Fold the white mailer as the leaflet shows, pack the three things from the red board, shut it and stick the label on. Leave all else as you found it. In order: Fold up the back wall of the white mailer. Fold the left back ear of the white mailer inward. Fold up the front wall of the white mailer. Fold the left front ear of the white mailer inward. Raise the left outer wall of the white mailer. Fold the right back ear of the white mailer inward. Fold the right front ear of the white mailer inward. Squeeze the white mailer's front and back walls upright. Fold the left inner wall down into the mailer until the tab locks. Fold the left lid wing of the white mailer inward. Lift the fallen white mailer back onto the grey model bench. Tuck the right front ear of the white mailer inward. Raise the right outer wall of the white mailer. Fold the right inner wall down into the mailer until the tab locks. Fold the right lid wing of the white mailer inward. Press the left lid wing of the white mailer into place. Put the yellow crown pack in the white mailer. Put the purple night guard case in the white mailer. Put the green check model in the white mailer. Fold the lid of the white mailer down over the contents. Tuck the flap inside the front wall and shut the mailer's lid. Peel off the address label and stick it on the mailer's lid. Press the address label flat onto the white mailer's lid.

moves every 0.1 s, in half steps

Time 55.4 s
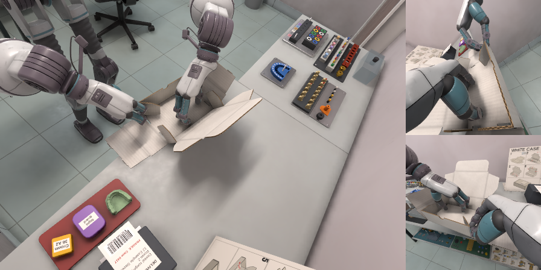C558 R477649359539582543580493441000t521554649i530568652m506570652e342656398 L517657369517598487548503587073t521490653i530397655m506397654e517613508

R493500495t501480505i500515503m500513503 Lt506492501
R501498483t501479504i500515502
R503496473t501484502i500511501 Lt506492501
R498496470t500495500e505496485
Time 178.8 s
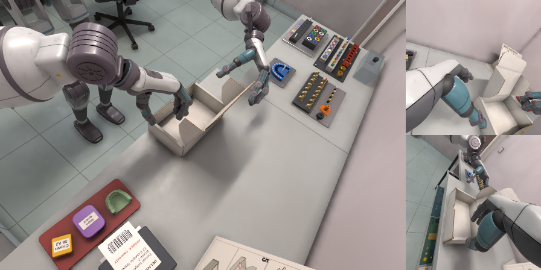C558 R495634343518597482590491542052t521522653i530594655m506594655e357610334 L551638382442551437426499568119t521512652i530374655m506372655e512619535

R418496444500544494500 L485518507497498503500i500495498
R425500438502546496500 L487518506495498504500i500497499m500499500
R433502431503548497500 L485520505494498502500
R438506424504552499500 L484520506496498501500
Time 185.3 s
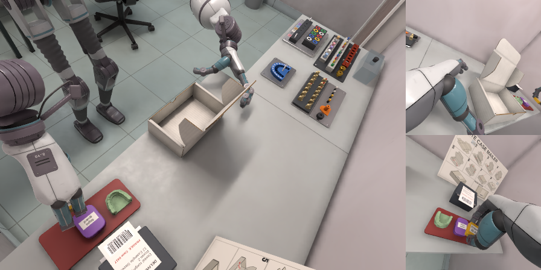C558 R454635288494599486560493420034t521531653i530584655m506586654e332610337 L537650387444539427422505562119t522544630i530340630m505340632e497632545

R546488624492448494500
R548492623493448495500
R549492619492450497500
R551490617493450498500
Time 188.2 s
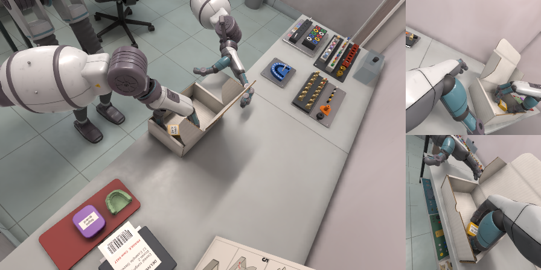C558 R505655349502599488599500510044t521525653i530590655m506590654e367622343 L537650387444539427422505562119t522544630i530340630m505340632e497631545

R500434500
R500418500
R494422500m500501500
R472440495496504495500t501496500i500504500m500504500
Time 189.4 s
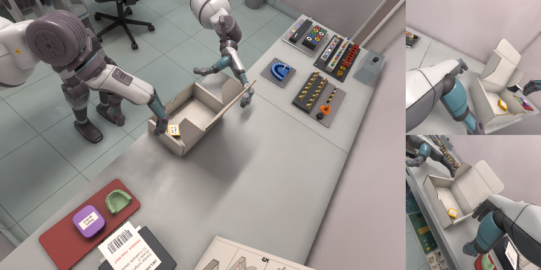C558 R481633334511597479598487487081t521507653i530609655m505609654e340612337 L537650387444539427422505562119t522544630i530340630m505340632e497631545

R465504435501522502500
R468506432503522500500
R471508430504522502500
R471508427505524503500
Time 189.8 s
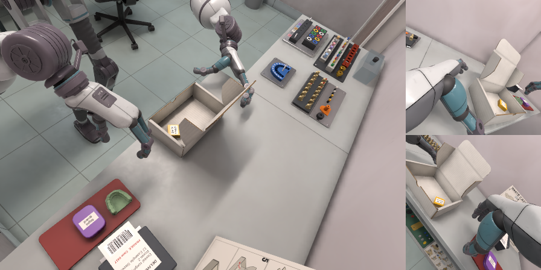C558 R474634319506598481595488471081t521507653i530609655m505609654e334609336 L537650387444539427422505562119t522544630i530340630m505340632e497631545

R473508426504524505500
R473510426504524505500
R474510424504524505500
R476510423504524505500
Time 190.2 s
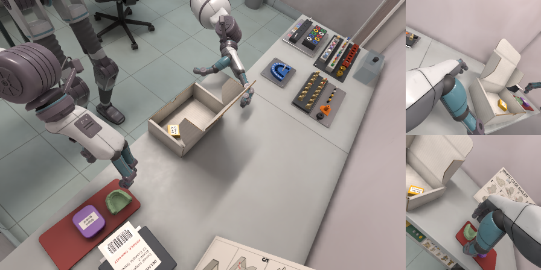C558 R469636305501599483590492456081t521507653i530609655m505609654e333608336 L537650387444539427422505562119t522544630i530340630m505340632e497632545

R476510423505524503500
R476512423505524503500
R476512420504526505500
R478512422505526506500
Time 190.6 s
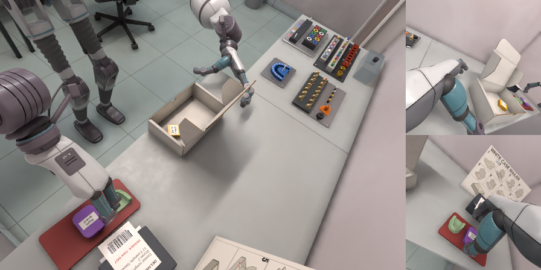C558 R463639286494599489579498438081t521507653i530609655m505609654e335607335 L537650387444539427422505562119t522544630i530340630m505340632e497631545

R480510428504522505500
R486506454503514503500
hold
hold
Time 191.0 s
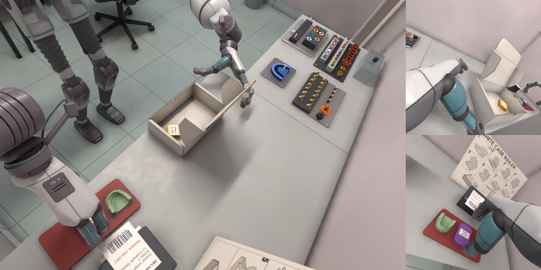C558 R460640278492599492573500432081t521507653i530609655m505609654e337607334 L537650386444539427422505562119t522544630i530340630m505340632e497631545

hold
hold
hold
R494506505497502497500t500496500i500504500m500504500
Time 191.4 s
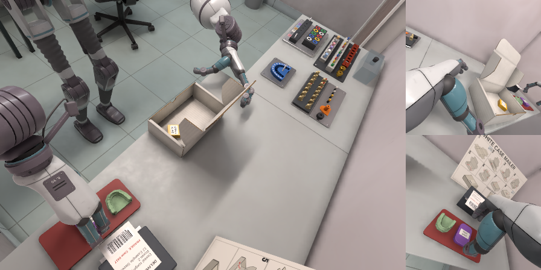C558 R460640279492599491573500432081t521507653i530609655m505609654e337607334 L537650387444539427422505562119t522544630i530340630m505340632e497631545

R489512512496504495500t500492500i500508500m500507500
R485514516495506497500t500490500i500510500m500510500
R485512516495506497500t500489500i500510500m500511500
R485514513496506495500t500490499i500510499m500511500
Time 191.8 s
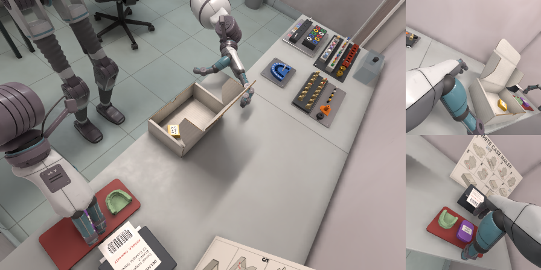C558 R457643282495599488570495429107t521494654i530622655m505622655e333608336 L537650387444539427422505562119t522544630i530340630m505340632e497632545

R489516512496506495500t500490498m500510500
R494516508i500506499
R497514503
R500514500
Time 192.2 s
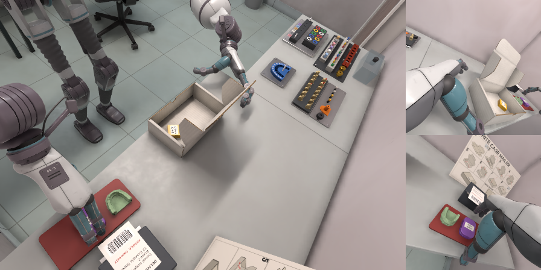C558 R456646283496599487569493428119t521487652i530629654m505630655e330610338 L537650387444539427422505562119t522544630i530340630m505340632e497632545

R500514500
R502512499
R502512499
R500512500e499500498
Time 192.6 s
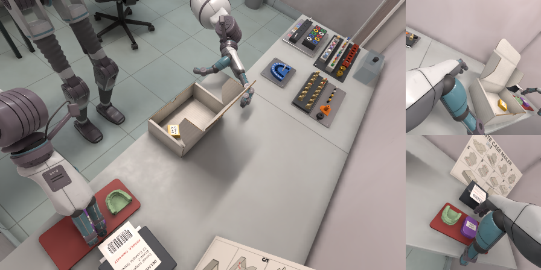C558 R456649283496599487569493428119t521486652i530630654m505630655e330611339 L537650387444539427422505562119t522544630i530340630m505340632e497631545

R500512500e497498500
R502512499
R502514499
R498520501
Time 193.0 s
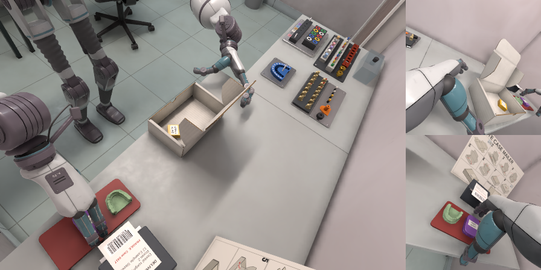C558 R457652283496599487569493428119t521486652i530630654m505630655e330611339 L537650387444539427422505562119t522544630i530340630m505340632e497631545

R500520500
R500520500
R500522500t500507502i500495501m500499500
R500514500t500510502i500492501m500496500
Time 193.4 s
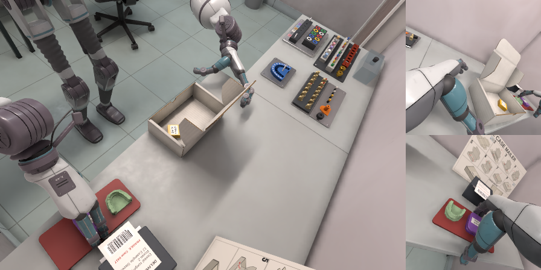C558 R457656283496599487569493428117t521490653i530626654m505629655e330613340 L537650387444539427422505562119t522544630i530340630m505340632e497631545

R500504500t500509501i500493501m500495500
R500498500501500502500t500505500i499500500m500495500
Rt500503500i500503500m500495500
R500498500501500502500t500504500i500502500m500495500
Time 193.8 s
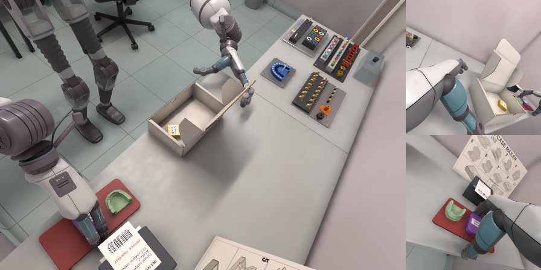C558 R457656283495599487569494428105t521498653i530625655m505622655e330613340 L537650387444539427422505562119t522544630i530340630m505340632e497631545

Rt500504500m500495500
R499500498501500502500t500504500m500495500
Rt500504500m500495500
R500498500501500502500t500504500m500495500
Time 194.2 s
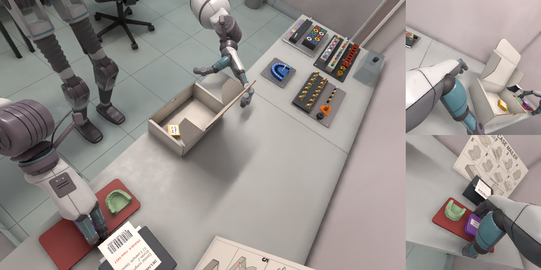C558 R456656283494599488569495428097t521503653i530625655m505616655e330613340 L537650387444539427422505562119t522544630i530340630m505340632e497631545

Rt500504500m500495500
R500498500501500502500t500504500m500495500
Rt500504500m500495500
R500498500503498500500t500504500m500495500
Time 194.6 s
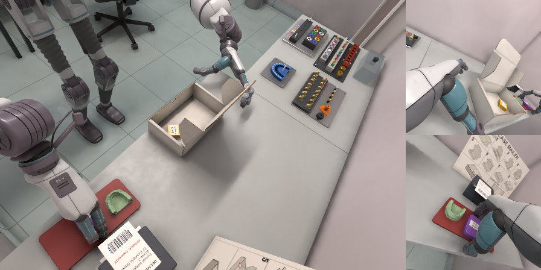C558 R456655283493599489569497428089t521508653i530625655m506610655e331612339 L537650387444539427422505562119t522544630i530340630m505340632e497631545

Rt500503500m500495500
R500498500501500502500t500503500m500495500
Rt500503500m500495500
R500498500501500502500t500503500m500495500
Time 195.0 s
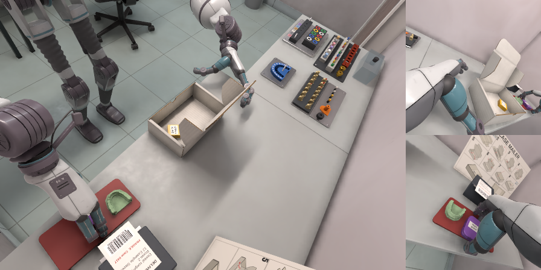C558 R456655283493599490569498428083t521511653i530625655m506605655e331612339 L537650387444539427422505562119t522544630i530340630m505340632e497631545

Rt500503500m500495500
R497500500501500502500m500495500
Rt500503500m500495500
R500498500501498502500m500495500
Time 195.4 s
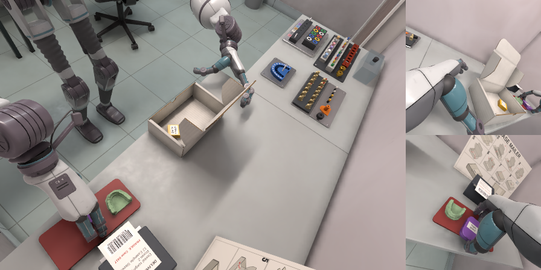C558 R456655283492599491569499428078t521514653i530625655m506599655e331612339 L537650387444539427422505562119t522544630i530340630m505340632e497631545

Rt500503500m500499500
Ri500497501m500499500
Rt500508500i500493502m500497499
Rt500513499i500491502m500495499
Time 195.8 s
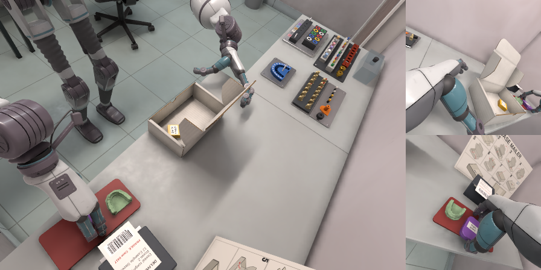C558 R456655283492599491570500429073t522516654i530620656m505599655e332611338 L537650387444539427422505562119t522544630i530340630m505340632e497631545

hold
Ri500495500m501492499
Rm501490498
Ri500498500
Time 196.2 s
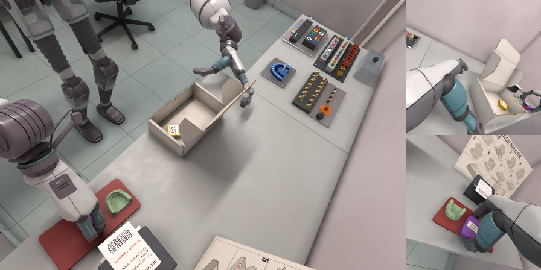C558 R456655283492599491570500429068t522518653i530613657m506600655e332611338 L537650387444539427422505562119t522544630i530340630m505340632e497631545

Rt499510499m500489498
Ri500498500
hold
hold
R498500501
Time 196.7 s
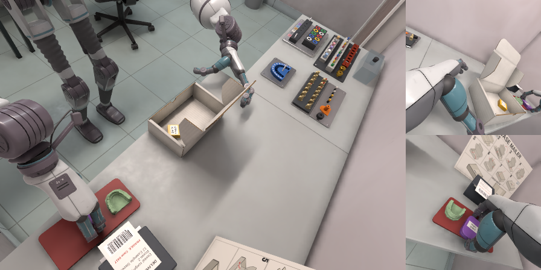C558 R456655283492599491570500429067t522518653i530612657m505600655e332611338 L537650387444539427422505562119t522544630i530340630m505340632e497631545

hold
Rt498511499m501489498
hold
hold
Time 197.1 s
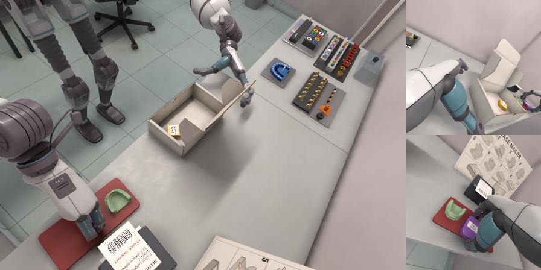C558 R456655283492599491570500429067t522518653i530612657m505600655e331611338 L537650387444539427422505562119t522544630i530340630m505340632e497631545

R500498500
R500494500
hold
R500494500
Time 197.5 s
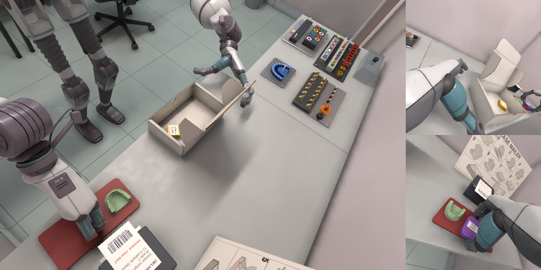C558 R456654283492599491570500429067t522518653i530611657m505600655e331611338 L537650387444539427422505562119t522544630i530340630m505340632e497631545

hold
R499496498
R499496498
R500494500
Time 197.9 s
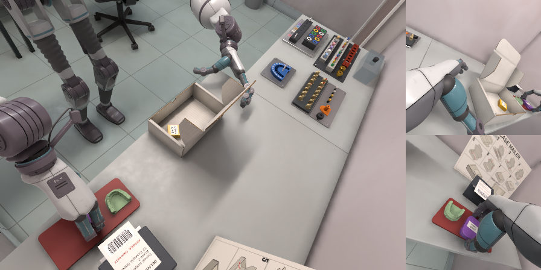C558 R456653283492599491570500429067t522518653i530611657m505600655e331611338 L537650387444539427422505562119t522544630i530340630m505340632e497631545

R500486500
R498474501
R495456504
R494444505
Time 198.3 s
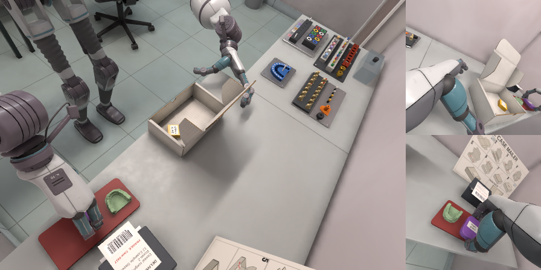C558 R455649283492599491570500429067t522518653i530611657m505600655e331609337 L537650387444539427422505562119t522544630i530340630m505340632e497631545

R492438507
R492446507
R495468504
R497488500
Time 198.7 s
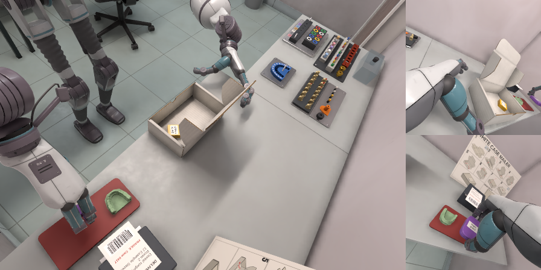C558 R454637284492599491570499429067t522518653i530611657m505600655e330605335 L537650387444539427422505562119t522544630i530340630m505340632e497631545

R500500500
hold
R504500507500496500500
R514496538499476498500
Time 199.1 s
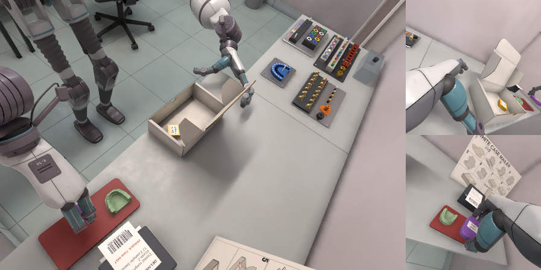C558 R454637285492599491571500429067t522518653i530611657m505600655e330605335 L537650387444539427422505562119t522544630i530340630m505340632e497631545

R527494572496454495500
R534494589493444492500e470484499
R537494592493442492500
R539494591495442494500
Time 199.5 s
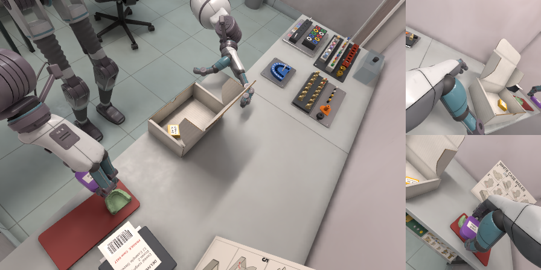C558 R461636301500599485591494460067t522518653i530611657m505600655e325603334 L537650387444539427422505562119t522544630i530340630m505340632e497632545

R540494590495442494500
R543496587496442495500
R547496586496442495500
R555496582497444497500
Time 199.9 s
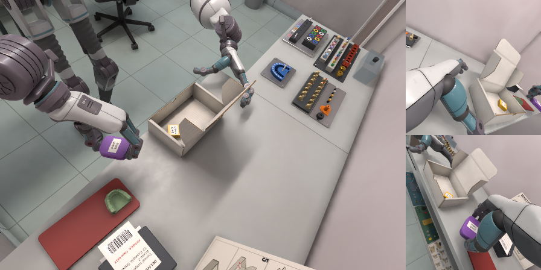C558 R470635320510598482600490501067t522518653i530611657m505600655e327602333 L537650387444539427422505562119t522544630i530340630m505340632e497632545

R561496580499446498500
R570498575498448501500
R578500573498450504500
R590502568500452506500
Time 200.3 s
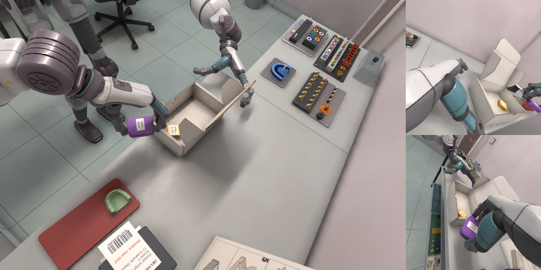C558 R482634334515598485594491534067t522518653i530611657m505600655e343606332 L537650387444539427422505562119t522544630i530340630m505340632e497632545

R599502563501454507500
R605504558502458509500
R611506555501460510500
R615508554501460510500t498511498m501489498
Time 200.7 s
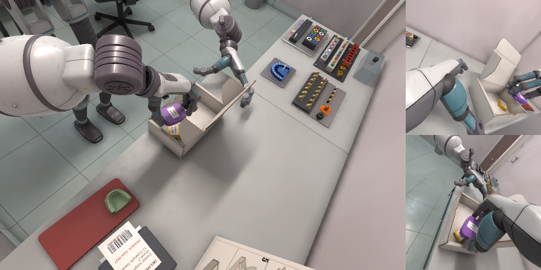C558 R506636349513599490575497566067t522518653i530611657m505600655e373609333 L537650386444539427422505562119t522544630i530340630m505340632e497632545

R610512551501464510500
R570534529501478507500
R528556508
R503570495
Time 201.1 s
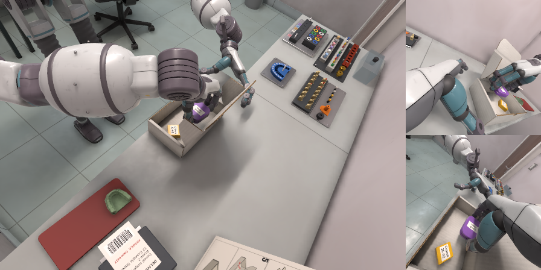C558 R522641356508599493563500578067t521518653i530611657m506600655e394609339 L538650387444539427422505562119t522544630i530340630m505340632e497632545

R499566493
R502558496
R503542500t499508500m501492499
R501522502t500503500m500497500
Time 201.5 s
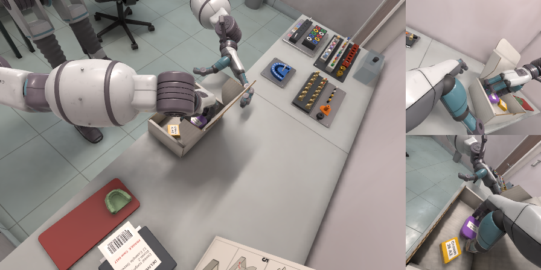C558 R522654355509599493563500578067t521518653i530611657m506600655e394613342 L537650386444539427422505562119t522544630i530340630m505340632e497632545

R497508500t500499500m499500500
Ri500501500m500501500
R499500498i500502500
Rt500499500i500502500m500501500
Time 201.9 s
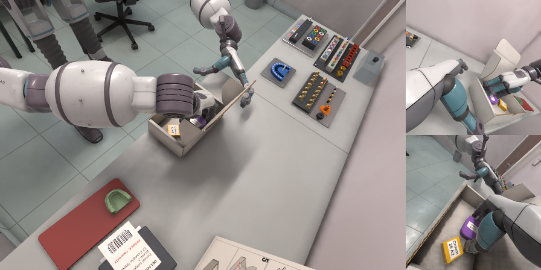C558 R522656355509599493563500578070t521516653i530612657m506602655e393614342 L537650387444539427422505562119t522544630i530340630m505340632e497632545

Rt500497500i500503501m500503500
Rt500497500
Rt500497500i500501500m500503500
Rt500494500i500504498m500505499
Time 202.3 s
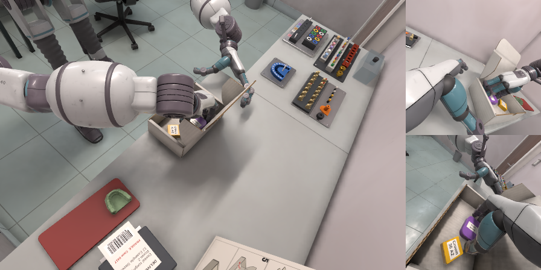C558 R522656355509599493563500578076t521513653i530615658m506604655e393614342 L537650387444539427422505562119t522544630i530340630m505340632e497632545

R500494500t500494500i500505497
R500466500i500510497
R500434500i500503497
R495418504i500500499
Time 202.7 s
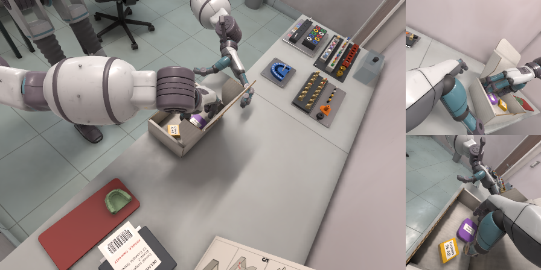C558 R522649355509599492563500578086t521508653i530621655m506609654e394611340 L537650386444539427422505562119t522544630i530340630m505340632e497632545

R485422505500498500500t501502500i500501499m500498500
R457446484i500499500m500497500
R429472461499496498500i500495500
R415488447499494498500t500501500i500491500
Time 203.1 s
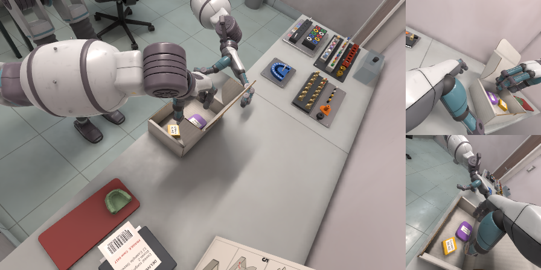C558 R516637353510599492562500578083t521509653i530619654m506607654e387608336 L538650387444539427422505562119t522544630i530340630m505340632e497632545

R415488444500494497500i500490500
R421492442500494497500t500501500i500500501
R427498439t500506500i500500501m500498500
R433500434500496500500t500501500i500498500m501500500e436478481
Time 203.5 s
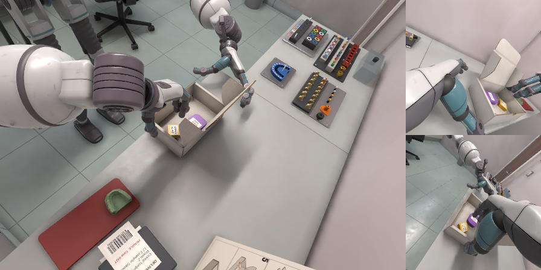C558 R497635339513599492559499581077t522511653i530613655m506605654e370606331 L537650387444539427422505562119t522544630i530340630m505340632e497632545

R437502427t500499500m500501500
R444504419i500498499m500501500
R450508417501502502500i500497499
R458508415501504502500i500497500
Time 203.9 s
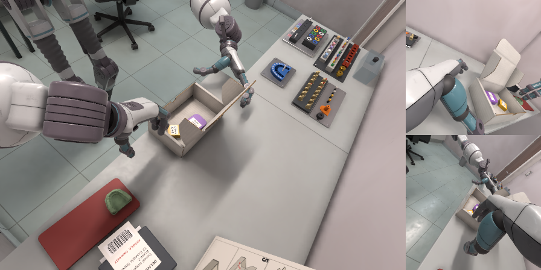C558 R486635325513599492558499582076t521511653i530609655m506606654e359601328 L537650387444539427422505562119t522544630i530340630m505340632e497632545

R463508411500506503500
R466512408500506503500
R467512407501506504500
R469512405501508504500
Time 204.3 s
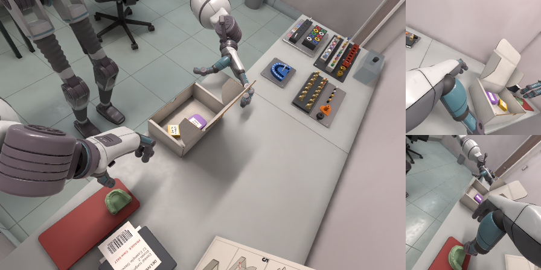C558 R477638304511599493561498579075t521511653i530606655m506606654e357598326 L537650387444539427422505562119t522544630i530340630m505340632e497631545

R471512411498508504500
R481510445
R493502480498502501500
hold
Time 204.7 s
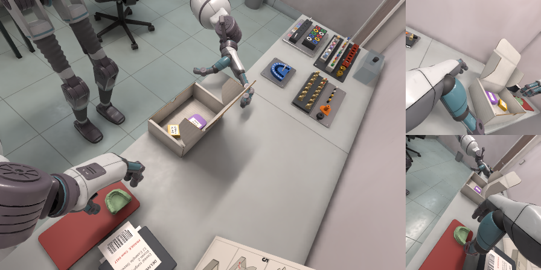C558 R473640291510599493564499577075t521511653i530606655m506606654e358597326 L537650386444539427422505562119t522544630i530340630m505340632e497631545

R501500502
R501506502
R504530499500504500500e498504501
R506554500500506500500t500502500i500499500m500498500
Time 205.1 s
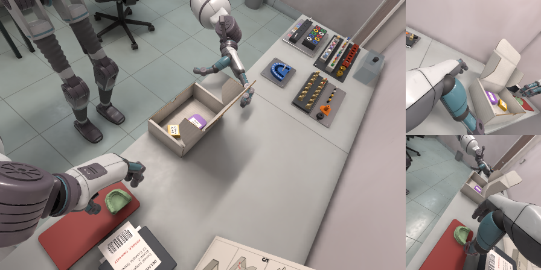C558 R473642291509599492565500576075t521511653i530606655m506606654e358597326 L537650387444539427422505562119t522544630i530340630m505340632e497631545

R504560502t500505500i500496500m500495500
R503548500500502500500t500505500m500495500
R500536500t500505500i500495500m500495500
R500528500t500504500i500495500m500495500
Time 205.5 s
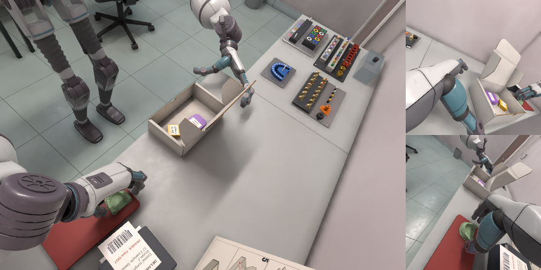C558 R474653291509599493567500575065t522515653i530602655m506601654e359601328 L537650387444539427422505562119t522544630i530340630m505340632e497631545

R500516500t500504500i500495500m500495500
Rt500504500i500495500m500495500
Rt500504500i500495500m500495500
Rt500504500i500495500m500495500
